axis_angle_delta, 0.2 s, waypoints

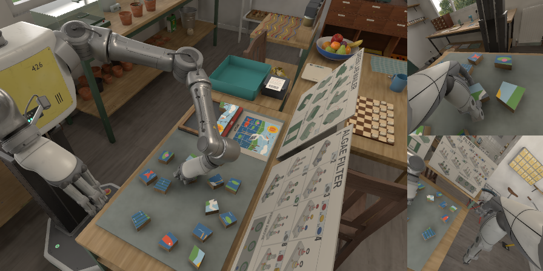R 486 -178 342, 0 0 -100, 100 0 0, 104, tips 9 -10 133, 25 112 135, 7 113 135, -11 113 131. L 560 166 25, -20 20 -96, 71 71 0, 24, tips 15 -21 122, 17 -77 123, 7 -47 75, -11 -44 67. Base. Camera 874 -339 835, -32 63 -70, 89 46 1

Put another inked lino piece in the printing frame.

right position: 0.0 0.0 0.0
left position: 0.0 0.0 0.4; gripper: 1.0; thumb: 0.1 -1.3 -0.3; index: 0.2 1.2 -0.3; middle: 0.0 0.0 -0.3; ring: 0.0 0.0 -0.3
base: 0.0 0.0 0.0
